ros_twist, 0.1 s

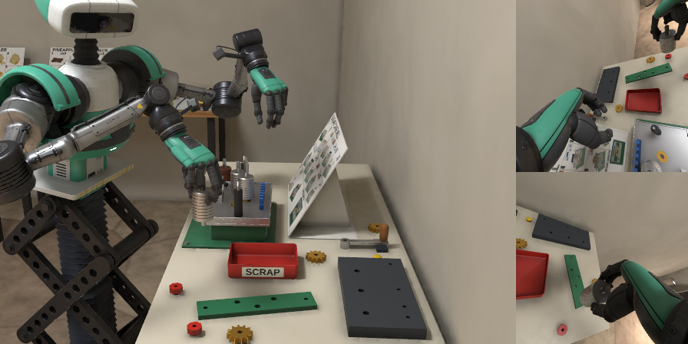R 463 -220 251, 2 1 -100, 97 -26 1, 37, tips 15 20 124, 23 74 125, 5 71 125, -10 43 56, -22 42 51. L 488 116 336, 0 0 -100, -82 57 0, 33, tips 15 -23 125, 23 -71 125, 6 -71 125, -10 -40 66, -21 -39 60. Base. Camera 961 -1244 692, -32 89 -33, 94 34 0

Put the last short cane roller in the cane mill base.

right_twist: {linear: {x: -0.092, y: 0.175, z: 0.001}, angular: {x: 0.02, y: -0.02, z: 0.26}}
right_gripper: {position: 0.022}
right_thumb: {thumb_x: 0.000, thumb_y: 0.000, thumb_z: 0.000}
right_index: {index_x: 0.000, index_y: 0.000, index_z: 0.000}
right_middle: {middle_x: 0.000, middle_y: 0.000, middle_z: 0.000}
right_ring: {ring_x: 0.000, ring_y: 0.000, ring_z: 0.000}
right_little: {little_x: 0.000, little_y: 0.000, little_z: 0.000}
left_twist: {linear: {x: 0.000, y: 0.000, z: 0.000}, angular: {x: 0.00, y: 0.00, z: 0.00}}
left_gripper: {position: 0.033}
left_thumb: {thumb_x: 0.000, thumb_y: 0.000, thumb_z: 0.000}
left_index: {index_x: 0.000, index_y: 0.000, index_z: 0.000}
left_middle: {middle_x: 0.000, middle_y: 0.000, middle_z: 0.000}
left_ring: {ring_x: 0.000, ring_y: 0.000, ring_z: 0.000}
left_little: {little_x: 0.000, little_y: 0.000, little_z: 0.000}
cmd_vel: {linear: {x: 0.000, y: 0.000}, angular: {z: 0.00}}
